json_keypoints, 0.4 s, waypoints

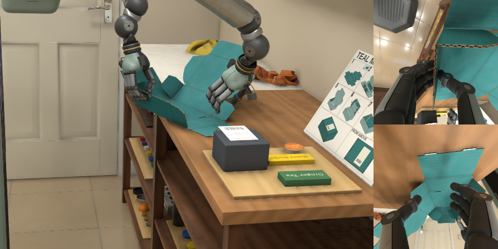R 617 -169 965, -19 50 -85, -93 -37 -1, 59, tips 0 -39 145, 23 38 147, 0 38 146, -23 38 146. L 395 17 935, 24 -22 -95, 91 38 15, 0, tips 0 10 143, 23 -5 145, 0 -5 145, -23 -6 145. Base. Camera 72 -1895 1489, 23 92 -32, 97 -22 5
{"right": {"points": [639.6, -228.7, 1066.7, 654.3, -154.2, 965.7, 580.4, -183.2, 964.7], "thumb": [0.0, -39.2, 144.6], "index": [23.0, 37.7, 146.6], "middle": [0.0, 37.9, 146.1], "ring": [-23.0, 37.7, 146.3]}, "left": {"points": [365.6, 43.2, 1048.1, 404.0, 20.9, 936.2, 385.8, 13.3, 933.2], "thumb": [0.0, 9.8, 143.5], "index": [23.0, -4.7, 144.9], "middle": [0.0, -5.2, 145.3], "ring": [-23.0, -5.8, 145.4]}, "base": [0.0, 0.0, 0.000]}

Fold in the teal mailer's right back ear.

{"right": {"points": [648.6, -227.8, 1062.4, 663.6, -152.5, 961.9, 589.3, -181.6, 960.7], "thumb": [0.0, -39.3, 144.6], "index": [23.0, 38.1, 146.6], "middle": [0.0, 38.3, 146.2], "ring": [-23.0, 38.0, 146.4]}, "left": {"points": [364.6, 43.3, 1048.4, 403.0, 20.8, 936.5, 384.7, 13.3, 933.5], "thumb": [0.0, -10.3, 132.5], "index": [23.0, 4.9, 140.2], "middle": [0.0, 5.8, 140.2], "ring": [-23.0, 7.0, 139.4]}, "base": [0.0, -0.1, 0.000]}
